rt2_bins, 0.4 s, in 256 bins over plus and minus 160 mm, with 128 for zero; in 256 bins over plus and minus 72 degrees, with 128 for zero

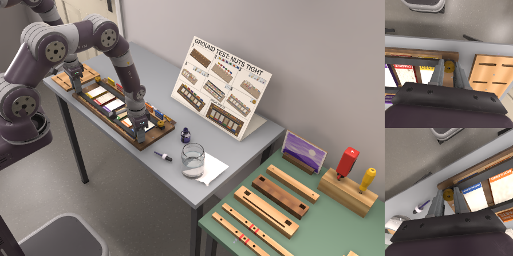R 441 -188 873, 0 0 -100, 30 95 0, 25. L 444 260 875, 0 0 -100, 12 99 0, 25. Base. Camera -141 -1007 1828, 54 50 -68, 69 -72 2

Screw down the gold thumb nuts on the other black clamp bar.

0 128 128 128 128 128 62 254 128 128 128 128 128 62 255 128 128 128
